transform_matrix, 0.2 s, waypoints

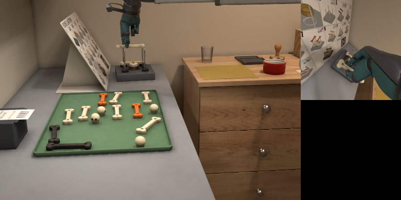R 798 -134 162, 1 1 -100, 55 -83 0, 9, tips 14 35 122, 23 58 122, 6 59 123, -8 28 64, -17 31 56. Base. Camera 110 1231 431, 38 -87 -31, -92 -39 -2
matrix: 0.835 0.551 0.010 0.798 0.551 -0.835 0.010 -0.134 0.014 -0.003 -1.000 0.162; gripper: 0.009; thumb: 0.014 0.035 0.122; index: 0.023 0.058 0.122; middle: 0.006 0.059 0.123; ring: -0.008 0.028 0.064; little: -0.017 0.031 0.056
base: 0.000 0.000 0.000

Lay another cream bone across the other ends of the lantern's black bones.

matrix: 0.869 0.494 0.013 0.811 0.494 -0.869 0.008 -0.200 0.015 -0.001 -1.000 0.158; gripper: 0.000; thumb: 0.016 0.044 0.118; index: 0.022 0.053 0.120; middle: 0.006 0.054 0.121; ring: -0.008 0.028 0.063; little: -0.017 0.031 0.057
base: 0.000 0.000 0.001
